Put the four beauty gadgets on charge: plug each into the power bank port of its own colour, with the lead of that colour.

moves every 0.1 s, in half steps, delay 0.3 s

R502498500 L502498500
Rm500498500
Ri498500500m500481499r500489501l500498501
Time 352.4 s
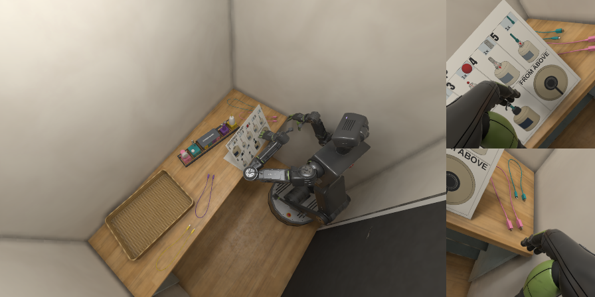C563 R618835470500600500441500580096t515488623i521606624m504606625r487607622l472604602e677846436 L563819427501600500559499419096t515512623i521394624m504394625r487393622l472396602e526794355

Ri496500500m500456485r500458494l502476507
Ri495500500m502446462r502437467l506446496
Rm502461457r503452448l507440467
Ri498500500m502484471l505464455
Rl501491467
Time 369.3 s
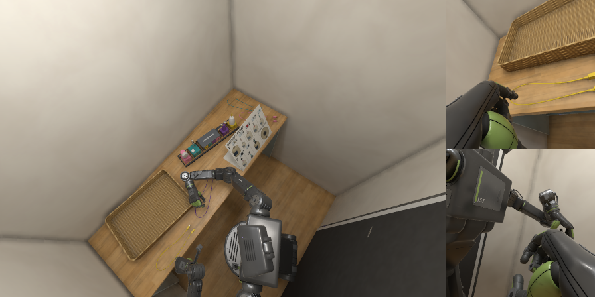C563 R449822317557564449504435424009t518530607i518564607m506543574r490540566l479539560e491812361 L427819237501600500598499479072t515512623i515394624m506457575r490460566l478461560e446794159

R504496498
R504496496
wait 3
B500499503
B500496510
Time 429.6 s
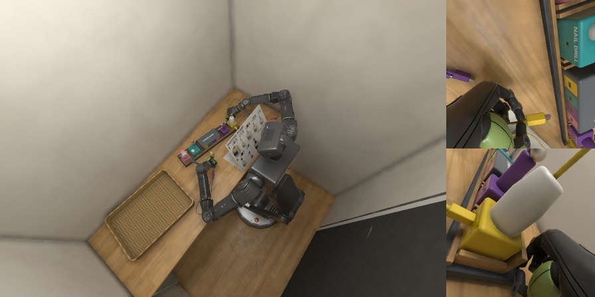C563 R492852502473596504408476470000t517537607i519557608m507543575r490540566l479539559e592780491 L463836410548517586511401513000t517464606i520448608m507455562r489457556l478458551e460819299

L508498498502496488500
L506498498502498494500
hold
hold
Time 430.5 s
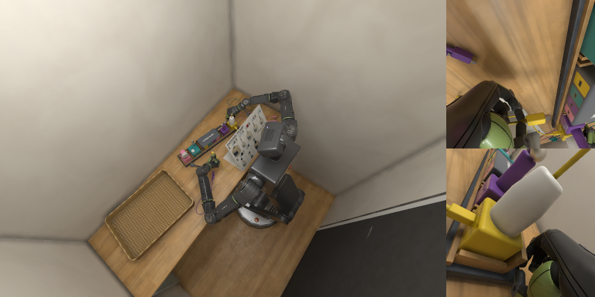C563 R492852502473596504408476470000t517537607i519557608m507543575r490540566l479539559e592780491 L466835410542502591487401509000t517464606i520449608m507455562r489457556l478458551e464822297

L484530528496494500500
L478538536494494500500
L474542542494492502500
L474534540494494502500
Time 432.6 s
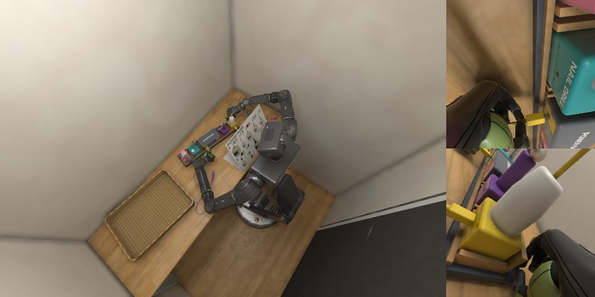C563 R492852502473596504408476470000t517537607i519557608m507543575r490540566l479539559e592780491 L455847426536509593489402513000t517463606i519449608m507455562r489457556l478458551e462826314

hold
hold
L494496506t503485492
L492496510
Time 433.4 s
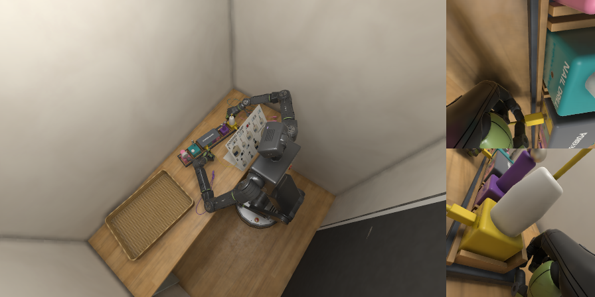C563 R492851502473596504408476470000t517537607i519557608m507543575r490540566l479539559e592780491 L454847428536509593488402514000t515463606i519449608m507455562r489457556l478458551e462826316

hold
hold
L490492512
hold
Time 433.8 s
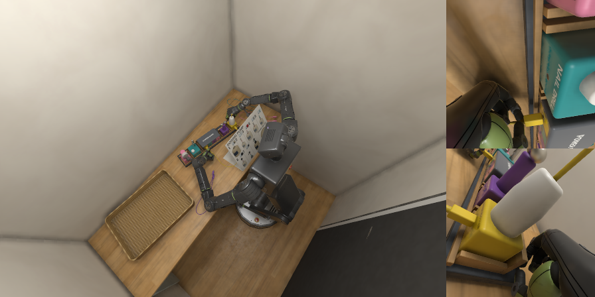C563 R492851502473596504408476469000t517537607i519557608m507543575r490540566l479539559e592780491 L453847428536509593488402514000t514462605i519449607m507455562r489457556l478458551e461826317

hold
L492492508
L494492504
L496494502
L498494500
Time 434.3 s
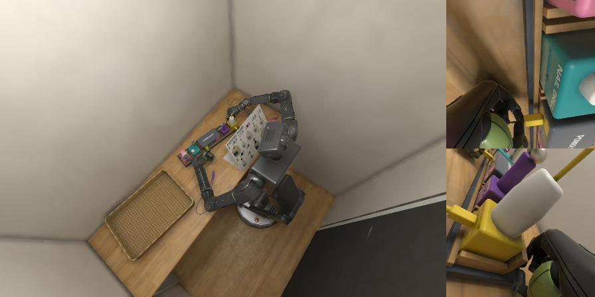C563 R492851502473596504408476469000t517537607i519557608m507543575r490540566l479539559e592780491 L453847428536509593488402514000t514462605i519449607m507455562r489457556l478458551e461826317

L500494496
L504494492
hold
hold
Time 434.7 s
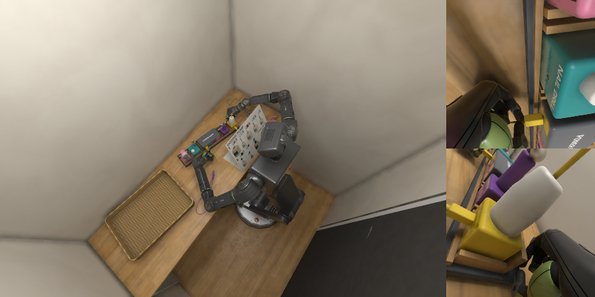C563 R492852502473596504408476470000t517537607i519557608m507543575r490540566l479539559e592780491 L453847428536509593488402514000t514462605i519449607m507455562r489457556l478458551e461826317

hold
hold
hold
Lt504491495i502508494m500501503r500501502l500501501
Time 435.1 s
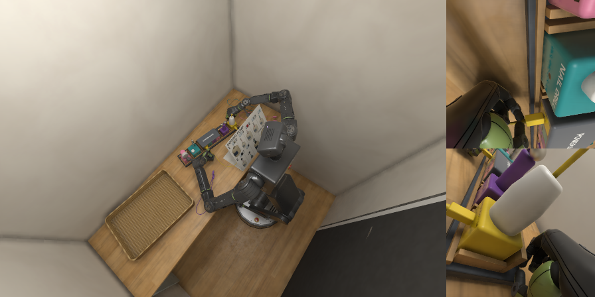C563 R492852502473596504408476470000t517537607i519557608m507543575r490540566l479539559e592780491 L453847428536508593489402513000t515463606i519449608m507455562r489457556l478458551e462826316

Lt503500498i500496498m499502507r500501503l501502506
Lt502507502i498488500r501502508l501502505
Lt502508503i499488501r500501505
Lt501507501i499491501m500500502l500500502
Lt500502499m500500502r500500502
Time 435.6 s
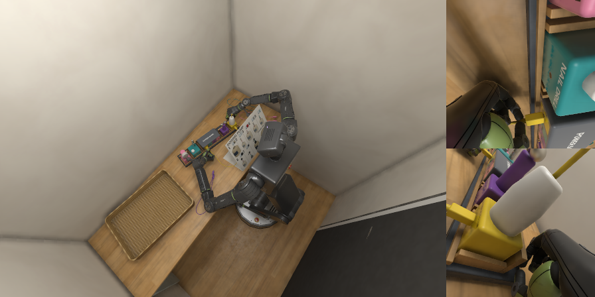C563 R492852502473596504408476470000t517537607i519557608m507543575r490540566l479539559e593780491 L454847427536508593489402513000t517464605i519446606m506457567r490458559l478460554e462826315

Lm500500502l500500502
Li499497501m500500502r500500502
Lm500500502r500500502l501500502
Lm500500502
L500502490m500500502r500501501
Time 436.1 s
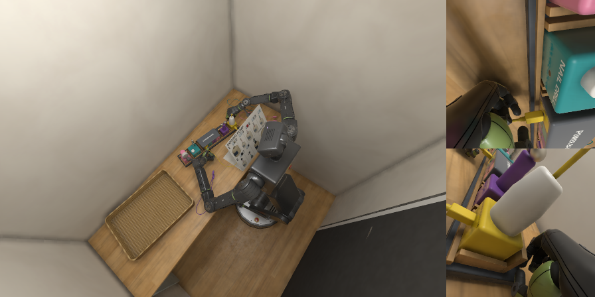C563 R492852502473596504408476470000t517537607i519557608m507543575r490540566l479539559e592780491 L454846428536508593489401513008t518470606i518437607m506457571r490459564l478461558e461826315

L500500482m500499502
L500498470
L500494458
L498484448500504506500
L498474444498508512500
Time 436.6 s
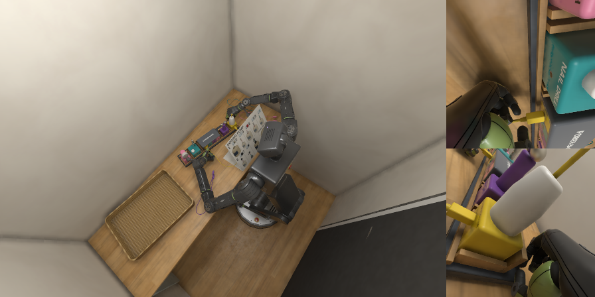C563 R492852502473596504408476470000t517537607i519557608m507543575r490540566l479539559e592780491 L454846426536509593489401513009t518470606i518436608m506457574r490460566l479461559e462826314

L496466448496514518500i500502499
L496462456494516522500
L496464464494518526500
L498470470492518526500i500501500
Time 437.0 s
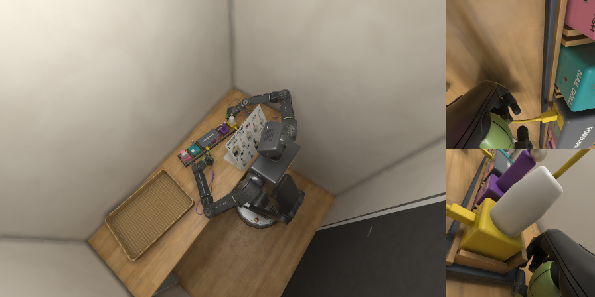C563 R492852502473596504408476470000t517537607i519557608m507543575r490540566l479539559e592780491 L453843416538511592494401514010t518470606i517434608m506456575r490460566l479461559e461823305

L498480476492520528500
L498486482492520530500
L498494488492522530500
L498500492492522530500
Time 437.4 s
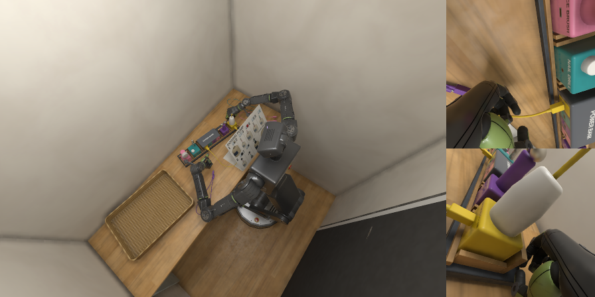C563 R492852502473596504408476470000t517537607i519557608m507543575r490540566l479539559e592780491 L453837408546523586513403519009t517470606i518436608m506456575r490460566l479461559e458816300

L498502494492520530500
L500502494492520530500
L500500492492520530500
L500500492492522530500
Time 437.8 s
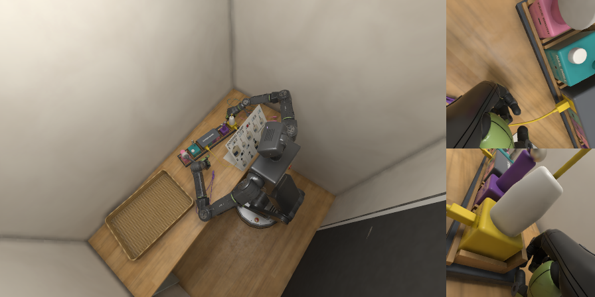C563 R492852502473596504408476470000t517537607i519557608m507543575r490540566l479539559e592780491 L452836405552539576538410520009t517470606i518436608m506456575r490460566l479461559e455812301

L500502492492522530500
L500502494492520532500
L502502494492520532500
L500500494492520530500
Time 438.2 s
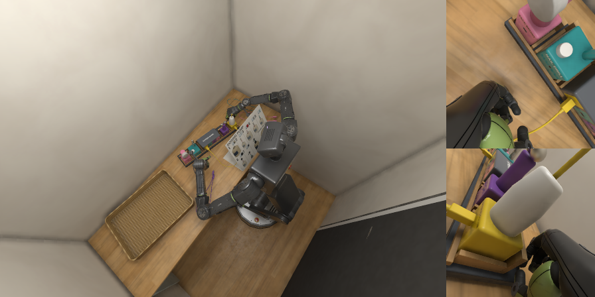C563 R492852502473596504408476470000t517537607i519557608m507543575r490540566l479539559e592780491 L452838403552555565560422518009t517470606i518436608m506456575r490460566l479461559e453810303

L500502492492520530500
L502502492492522530500
L502502492492522530500
L502502492492520530500
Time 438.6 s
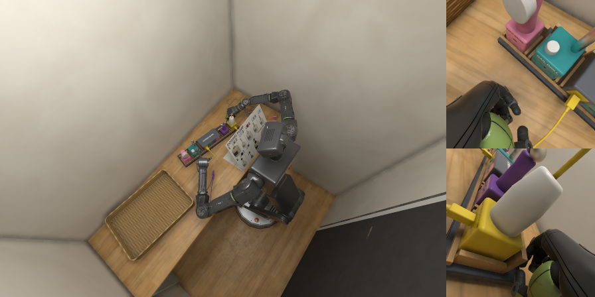C563 R492852502473596504408476470000t517537607i519557608m507543575r490540566l479539559e592780491 L452839402547570554578439511009t517470606i518436608m506456575r490460566l479461559e452809304

L502504492492520530500
L502502494492520530500
L502502494492520532500
L504504492492522532500
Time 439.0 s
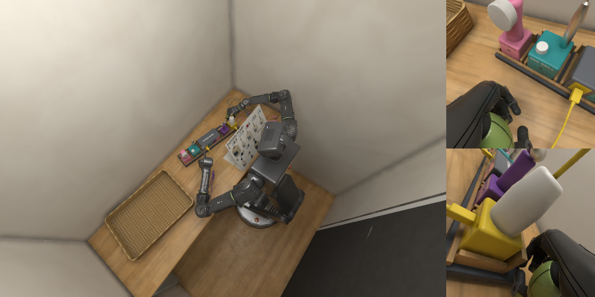C563 R492852502473596504408476470000t517537607i519557608m507543575r490540566l479539559e592780491 L451840400537583542591459501009t517470606i518436608m506456575r490460566l479461559e451808305

L504504492492522530500
L502504492492520528500
L502504492494516526500e498494502
L502502494494514522500
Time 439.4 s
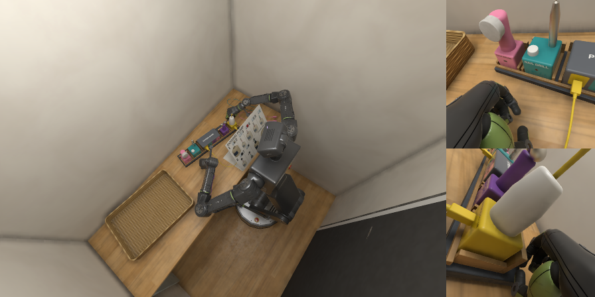C563 R492852502473596504408476470000t517537607i519557608m507543575r490540566l479539559e592780491 L451842399522592532597481488009t517470606i518436608m506456575r490460566l479461559e451807305

L502500496496510514500
L502500496498506508500
hold
hold
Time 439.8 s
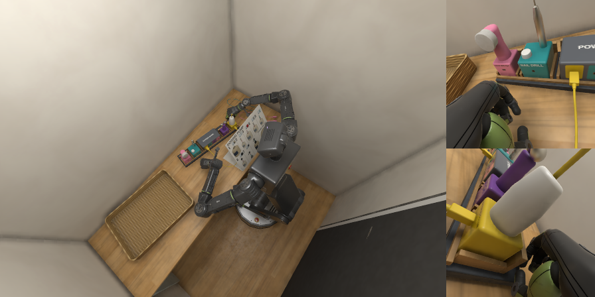C563 R492852502473596504408476470000t517537607i519557608m507543575r490540566l479539559e592780491 L451843397508597525597498475009t517470606i518436608m506456575r490460566l479461559e450806305

hold
R502498500 B500500501
R506498502500502500500 B499499504
R510498506500504500500 B497498507
R514496510500504500500 B495498511
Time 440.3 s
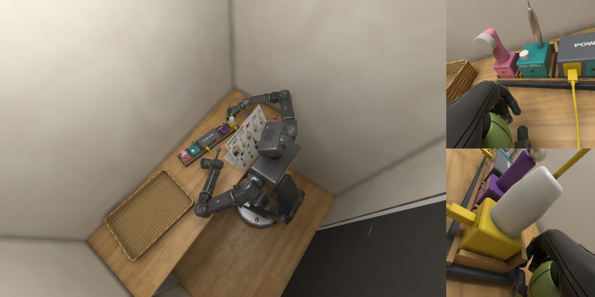C563 R492852502473596504408476470000t517537607i519557608m507543575r490540566l479539559e592780491 L451843397505597524596502473009t517470606i518436608m506456575r490460566l479461559e450806305

R520496516500506500500 B494497515
R522496518500508500500 B493496518
R522498520500508500500 B492496519
R522498520502508500500 B492496520
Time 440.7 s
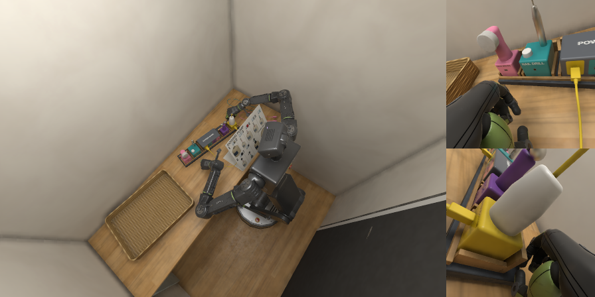C563 R492852502474596504408476470000t517537607i519557608m507543575r490540566l479539559e593780491 L451843395505597524597501475009t517470606i518436608m506456575r490460566l479461559e453806302

R524498522502508500500 B492495522
R524496522500508500500 B492495522
R524498522500508500500 B492496521
R522498518500508500500 B492496519
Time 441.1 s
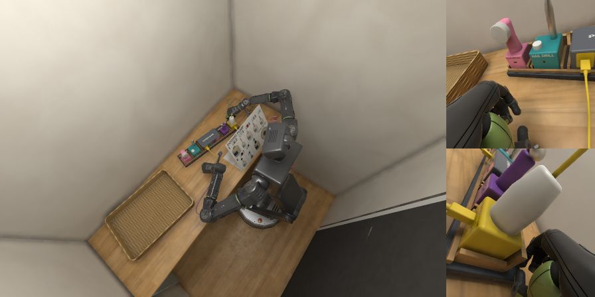C563 R493852502474596505408476470000t517537607i519557608m507543575r490540566l479539559e593780492 L453843388503597524598501480009t517470606i518436608m506456575r490460566l479461559e460806296

R518498514500508500500 B493496517
R516498512500506500500 B494497514
R512498510500504500500 B496498510
R508498506 B497499507
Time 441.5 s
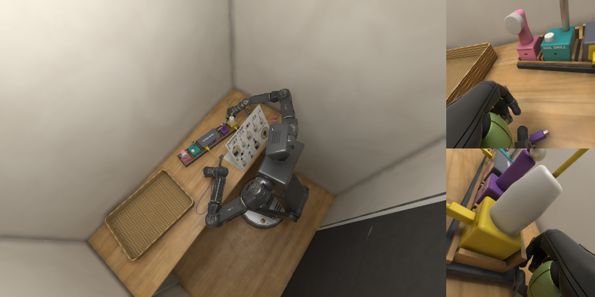C563 R492852502474596504408476469000t517537607i519557608m507543575r490540566l479539559e593780493 L456843380502597524599501487009t517470606i518436608m506456575r490460566l479461559e468806289

hold
hold
hold
L502502502t500503500i500497500
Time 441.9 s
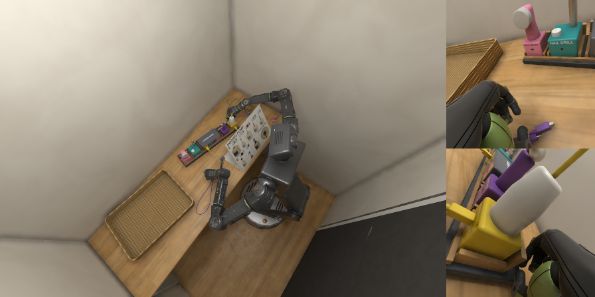C563 R493852502473596504408476470000t517537607i519557608m507543575r490540566l479539559e593780494 L458843376501597524599501490009t517470606i518436608m506456575r490460566l479461559e473806286

L504510506500502500500
R502498498 L506520514500504500500
L506528520500504500500
L506538526500504500500
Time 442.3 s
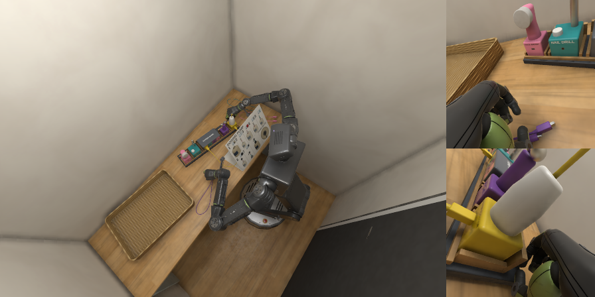C563 R492852502474596504408476469000t517537607i519557608m507543575r490540566l479539559e593780494 L458844376501597524599501490010t517471606i518435608m506456575r490460566l479461559e473807286

L506544528502506500500
L504540520
L504532510
L502522502500500502500
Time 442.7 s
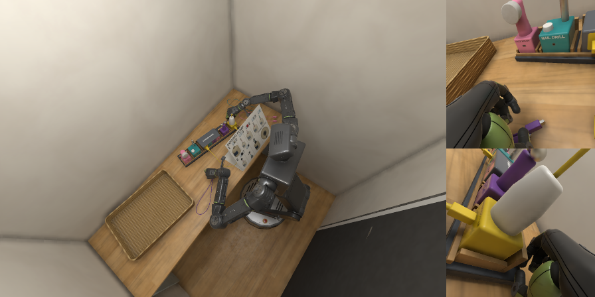C563 R493852502473596504408476469000t517537607i519557608m507543575r490540566l479539559e593780494 L459850381502597524599501487013t518473606i518433608m506456575r490460566l479461559e474811289

L500512498
L500508498
hold
L502500498
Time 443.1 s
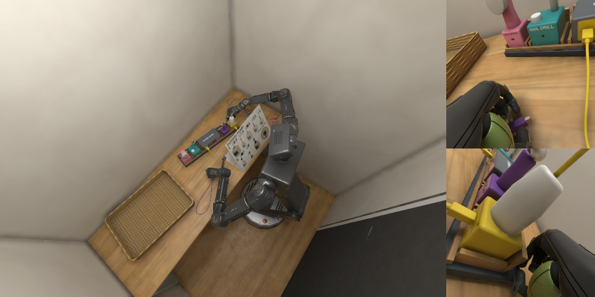C563 R492852502473596504408476469000t517537607i519557608m507543575r490540566l479539559e593780494 L459857384502597524599502485013t518473606i518433608m506456575r490460566l479461559e475815292

hold
hold
Lt500495500i500505500
L500498496
Li500505500
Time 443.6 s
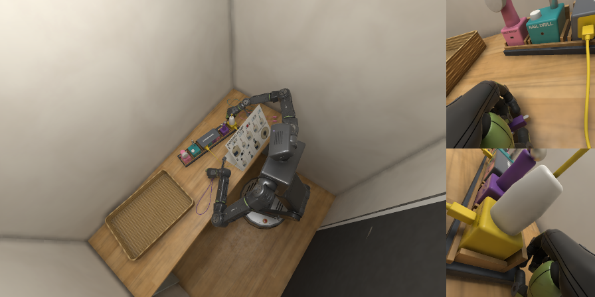C563 R492852502473596504408476469000t517537607i519557608m507543575r490540566l479539559e593780494 L459859384502597524599502485013t518473606i518433608m506456575r490460566l479461559e476815292

Li501505500
Lt500499500i501505500
Lt500498500i501505500
Lt500497500i500505500
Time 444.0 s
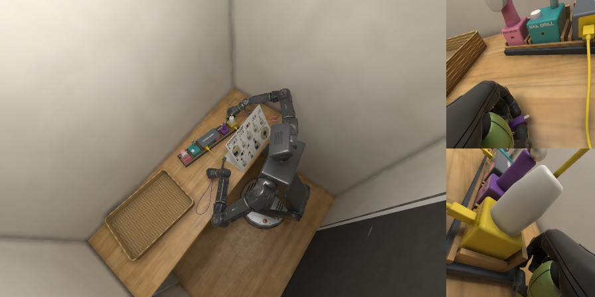C563 R492852502473596504408476469000t517537607i519557608m507543575r490540566l479539559e593780494 L459859384502597524599502485006t518468606i518438608m506456575r490460566l479461559e476815291

Lt500499500i500501500
Lt500499499i500503498m500500499r500500499
Lt501495497i501505496m500500497r500500497l500500497
Lt501493496i501507495
Lm500500497r500500497l501500497
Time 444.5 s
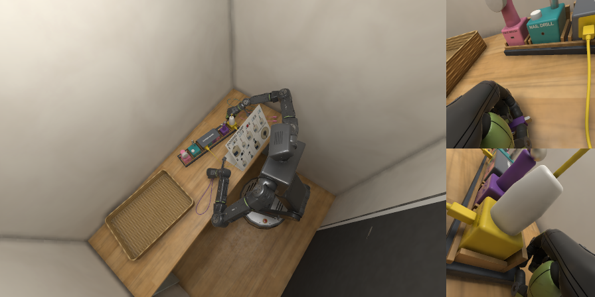C563 R492852502473596504408476469000t517537607i519557608m507543575r490540566l479539559e593780494 L459859384502597524599502485002t517467607i518443609m506456575r490460566l479461559e476815291

Lt501493497i502508496m500500497r500500497l501499498
Lm500500497r500500497l501499498
Lt500493497m500500497r500500497l500500498
Lm500500497r500500497l500500498
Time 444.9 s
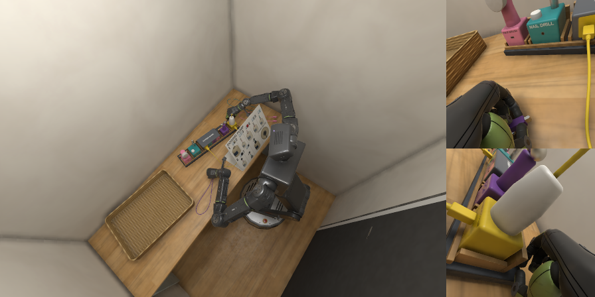C563 R492852502473596504408476469000t517537607i519557608m507543575r490540566l479539559e593780494 L459859384502597524599502485001t518466606i518443608m506456571r490460563l479461557e476815291

L498498498
L496498502m500500497r500499498l500499498
L490496508
L482494514
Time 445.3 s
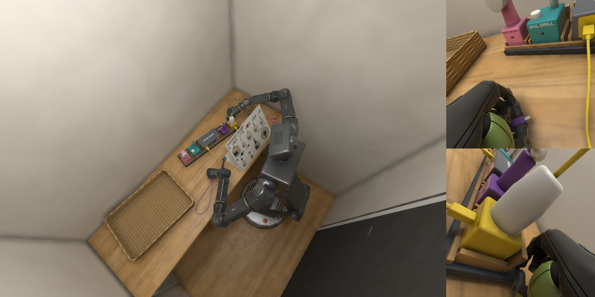C563 R492852502473596504408476469000t517537607i519557608m507543575r490540566l479539559e593780494 L459859384502597524599502485001t518466606i520443608m506456567r490460559l479460554e476815291

L472494520m500499498r500499499l500499499e488494520
L466496524e486492526
L466498524
L472500518t501493497r499499499
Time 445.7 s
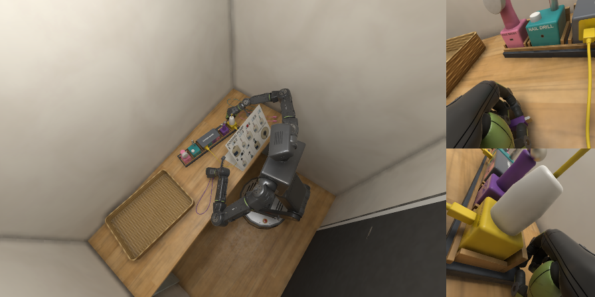C563 R492852502473596504408476469000t517537607i519557608m507543575r490540566l479539559e593780494 L457858386502597524599502485001t518466606i520443608m506456564r490459557l478459552e475815293

L482502512
L488500508
L494498504
L498498500
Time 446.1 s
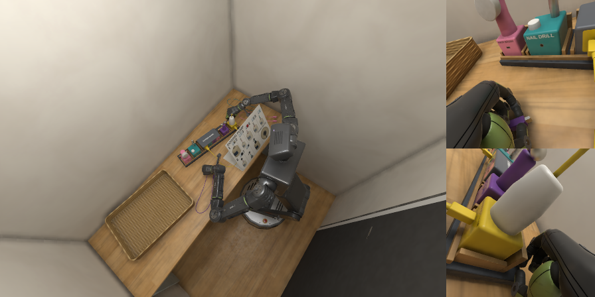C563 R492852502473596504408476469000t517537607i519557608m507543575r490540566l479539559e593780494 L450858391502597524599502485002t518466606i520443608m506455563r490458557l478458551e472814298

hold
hold
Lt500496498i500504498
Lt499500500i500501500
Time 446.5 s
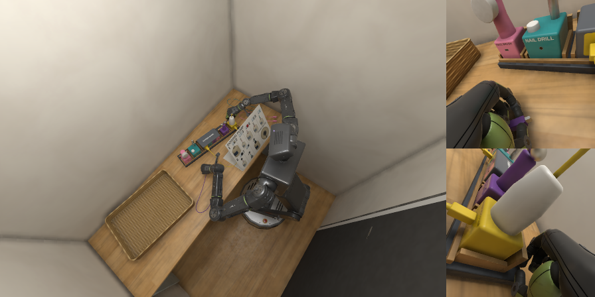C563 R492852502473596504408476469000t517537607i519557608m507543575r490540566l479539559e593780494 L448859393502597524599502485002t518466606i520443608m506455563r490458556l478458551e472814299

Lt500502500i500498500
Lt500505501i500496500
Lt500507500i499492499m500501503r500501502l500501501
Lt500504500m500501507r501503503l500500503
Lt500501500i499496500m500502507r500501506l500501504
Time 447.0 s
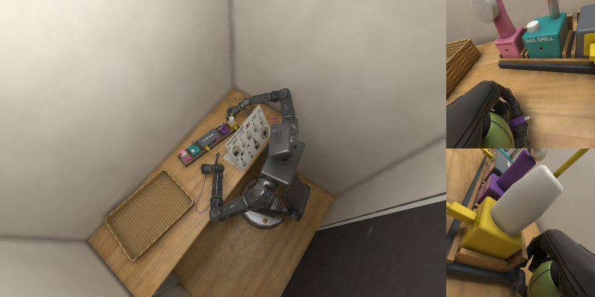C563 R493852502473596504408476469000t517537607i519557608m507543575r490540566l479539559e593780494 L448859393502597524599502485003t517467606i519442609m506455563r490458556l478458551e472814299

Lt500499500m500500506r500500504
Lt500499500i499500500m500500504r500500503l501502505
Lm500499503r500500502l501502503
L500496498m500500502r500500502l501501503
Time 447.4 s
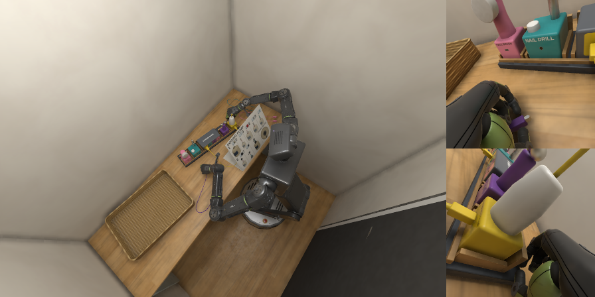C563 R492852502473596504408476469000t517537607i519557608m507543575r490540566l479539559e593780494 L448859393502597524599502485012t517472607i518435608m506457569r490460560l478459554e472814299

L500492498r500500502
L502482498r500500502
L502470498r500500502
L504464484498500500500
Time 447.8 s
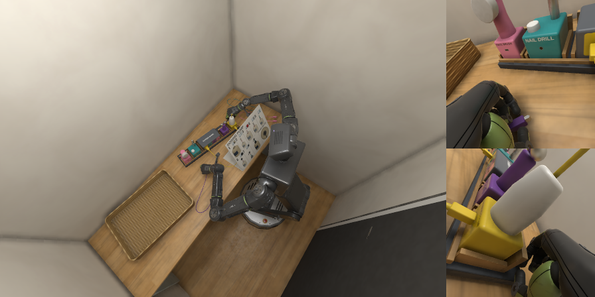C563 R492852502473596504408476469000t517537607i519557608m507543575r490540566l479539559e593780494 L448859393502597524599502485011t517472607i518435608m506456573r490460564l479461558e472814299

L512464458496502500500
L520466436494504500500
L524470422490506502500e504464436
L524474416488506502500
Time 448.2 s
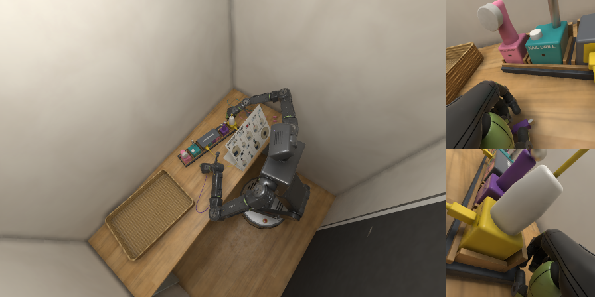C563 R492852502473596504408476469000t517537607i519557608m507543575r490540566l479539559e593780494 L448853392502597524599502485011t517471607i518435608m506457574r490460566l479461559e471812299

L524474416490506502500
L522476426492506502500
L520482438492504500500
L514486454494504500500
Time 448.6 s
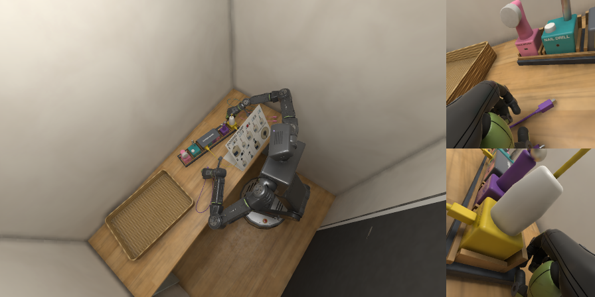C563 R492852502473596504408476469000t517537607i519557608m507543575r490540566l479539559e593780494 L453847376501598517598502481011t517471607i518435608m506457574r490460566l479461559e473805286

L510490470496502500500
L506494484
L502498492498500500500
hold
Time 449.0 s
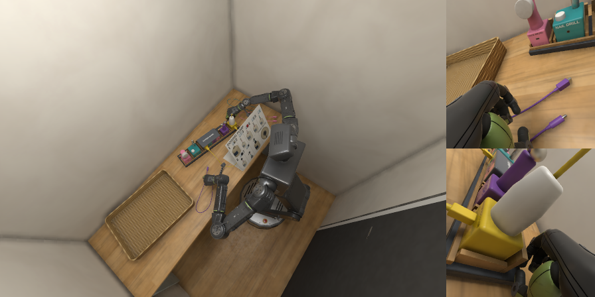C563 R492852502473596504408476469000t517537607i519557608m507543575r490540566l479539559e593780494 L457843363501599512598502478011t517471607i518435608m506457574r490460566l479461559e477799274

hold
hold
L502506504500498500500t500498499i500502499
L504516510502496500500t501494498i501506498m500500498r500499498l500500499
